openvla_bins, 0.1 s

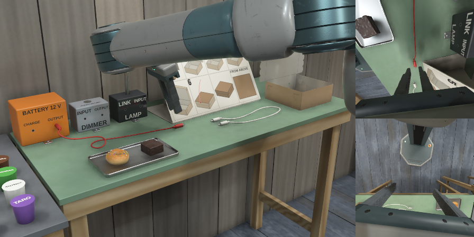R 290 -185 979, 2 93 36, -90 17 -40, 128. L -10 -36 1318, 28 82 49, -49 -31 81, 27. Base. Camera 522, -2 -93 -36

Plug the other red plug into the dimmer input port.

128 128 128 128 128 128 255 130 137 132 128 127 128 54 128 128 128
